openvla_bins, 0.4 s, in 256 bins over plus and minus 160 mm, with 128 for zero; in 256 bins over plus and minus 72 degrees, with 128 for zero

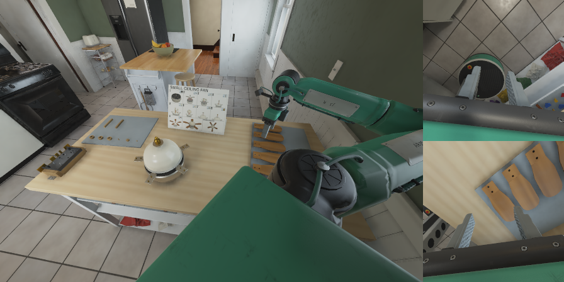R 248 -46 618, 0 71 71, 65 -54 54, 65. L -521 519 17, 0 71 71, -45 -63 63, 42. Base. Head -47 45. Camera 678, 0 -71 -71

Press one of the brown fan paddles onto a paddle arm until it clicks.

137 163 199 128 112 112 150 128 128 128 128 128 128 97 128 128 128 128 128
